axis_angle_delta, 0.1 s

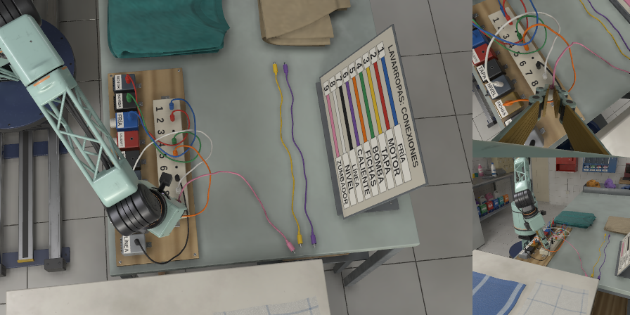R 599 -780 80, 22 26 -94, 76 -65 0, 11. Base. Camera 644 -1233 1686, 7 33 -94, 99 -11 4

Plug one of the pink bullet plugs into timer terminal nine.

position: 0.0 0.0 -1.1; rotation: -0.79 0.62 -0.02 0.3; gripper: 0.0
base: 0.0 0.0 0.0
